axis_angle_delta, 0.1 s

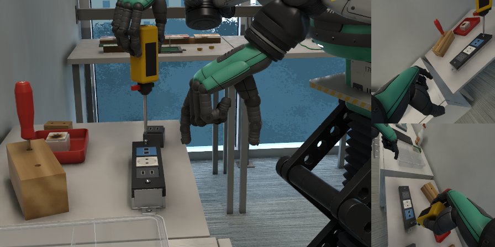R 439 -131 237, 2 1 -100, 86 52 2, 35, tips 21 22 124, 21 73 126, 4 71 126, -12 69 121, -28 67 109. L 423 195 161, 0 -1 -100, -91 40 0, 54, tips 15 0 124, 15 -94 125, 6 -44 74, -10 -40 66, -22 -40 59. Base. Camera 690 822 394, -31 -90 -30, -94 33 -1

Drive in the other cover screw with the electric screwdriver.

right position: 0.0 0.1 -0.7; rotation: -0.16 -0.98 -0.14 0.1; gripper: 2.1; thumb: 0.0 3.9 -1.6; index: 0.0 -2.4 -0.8; middle: 0.1 -1.2 -0.4; ring: 0.0 -0.3 -0.1; little: 0.0 0.0 0.0
left position: 0.0 0.0 0.0; gripper: 5.4; thumb: 0.0 0.0 0.0; index: 0.0 0.0 0.0; middle: 0.0 0.0 0.0; ring: 0.0 0.0 0.0; little: 0.0 0.0 0.0
base: 0.0 0.0 0.0
